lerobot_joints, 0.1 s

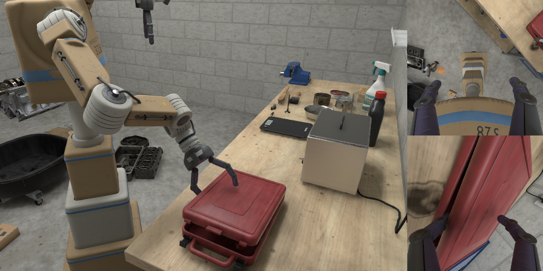R joints 28 58 -51 99 -55 -73 119, 393 -528 76, 40 -57 -72, 80 -16 57, 86, tips 0 -51 146, 0 51 147. L joints 155 -15 -114 84 -44 65 -66, 282 -34 445, 0 0 -100, 0 -100 0, 126, tips 0 75 146, 0 -74 147. Torso joints 690. Camera 149 -1197 609, 25 86 -44, 96 -29 -1
{"right_j1.pos": 28.4, "right_j2.pos": 58.5, "right_j3.pos": -51.3, "right_j4.pos": 98.9, "right_j5.pos": -54.7, "right_j6.pos": -72.5, "right_j7.pos": 119.0, "right_grip.pos": 68, "right_thumb_x.pos": 0.0, "right_thumb_y.pos": -51.0, "right_thumb_z.pos": 146.1, "right_index_x.pos": 0.0, "right_index_y.pos": 51.1, "right_index_z.pos": 146.9, "left_j1.pos": 154.6, "left_j2.pos": -15.2, "left_j3.pos": -114.2, "left_j4.pos": 84.4, "left_j5.pos": -44.1, "left_j6.pos": 64.8, "left_j7.pos": -65.7, "left_grip.pos": 100, "left_thumb_x.pos": 0.0, "left_thumb_y.pos": 74.6, "left_thumb_z.pos": 146.0, "left_index_x.pos": 0.0, "left_index_y.pos": -74.1, "left_index_z.pos": 146.5, "t1.pos": 690.4}

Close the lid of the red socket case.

{"right_j1.pos": 28.6, "right_j2.pos": 58.5, "right_j3.pos": -50.3, "right_j4.pos": 98.2, "right_j5.pos": -56.1, "right_j6.pos": -71.1, "right_j7.pos": 118.9, "right_grip.pos": 75, "right_thumb_x.pos": 0.0, "right_thumb_y.pos": -59.2, "right_thumb_z.pos": 146.5, "right_index_x.pos": 0.0, "right_index_y.pos": 51.6, "right_index_z.pos": 146.9, "left_j1.pos": 154.5, "left_j2.pos": -15.2, "left_j3.pos": -114.2, "left_j4.pos": 84.4, "left_j5.pos": -44.1, "left_j6.pos": 64.8, "left_j7.pos": -65.7, "left_grip.pos": 100, "left_thumb_x.pos": 0.0, "left_thumb_y.pos": 74.6, "left_thumb_z.pos": 146.0, "left_index_x.pos": 0.0, "left_index_y.pos": -74.1, "left_index_z.pos": 146.5, "t1.pos": 690.4}
